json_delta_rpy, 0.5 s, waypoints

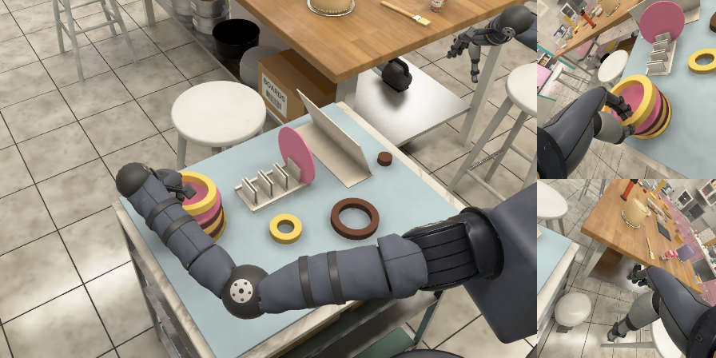R 661 -230 262, 0 0 -100, 100 0 0, 96, tips 15 -12 123, 21 106 124, 4 106 125, -13 107 122, -28 104 102. L 500 613 164, 0 0 -100, -85 52 0, 9, tips 15 -35 124, 24 -59 125, 7 -59 126, -10 -43 56, -22 -42 51. Base. Camera -323 652 1128, 64 -21 -74, -31 -95 0

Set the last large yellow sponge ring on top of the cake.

{"right": {"position": {"x": -0.4, "y": 0.1, "z": 0.3}, "thumb": {"thumb_x": -0.1, "thumb_y": 0.0, "thumb_z": 0.0}}, "left": {"position": {"x": -0.4, "y": -2.2, "z": -18.9}, "rotation": {"roll": 0.1, "pitch": -0.2, "yaw": -0.1}, "grip": 0.00, "thumb": {"thumb_x": -0.5, "thumb_y": -12.9, "thumb_z": -4.0}, "index": {"index_x": -1.6, "index_y": 6.7, "index_z": -2.3}, "middle": {"middle_x": -1.0, "middle_y": 9.9, "middle_z": -4.9}, "ring": {"ring_x": -0.4, "ring_y": -0.3, "ring_z": -0.4}, "little": {"little_x": 0.4, "little_y": -0.1, "little_z": -0.2}}, "base": {"forward": 0.0, "left": 0.2, "turn_left": 0.0}}
